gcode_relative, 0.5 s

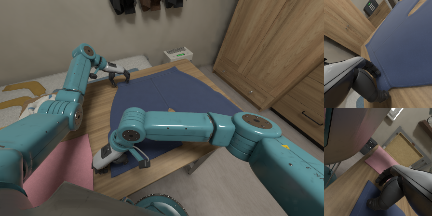R 247 205 264, -1 0 -100, -57 82 1, 51, tips 15 13 125, 21 80 125, 4 80 125. L 653 386 265, 7 6 -100, -68 74 0, 51, tips 15 -14 124, 21 -80 125, 4 -81 125. Base. Head 15 52. Camera 192 19 720, 59 16 -79, 26 -97 0

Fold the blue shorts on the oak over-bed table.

T1 G91 G1 X-0.5 Y0.0 Z-7.0
T2 G91 G1 X-0.3 Y0.9 Z-7.2 A0.0 B0.0 C0.0 S51.7
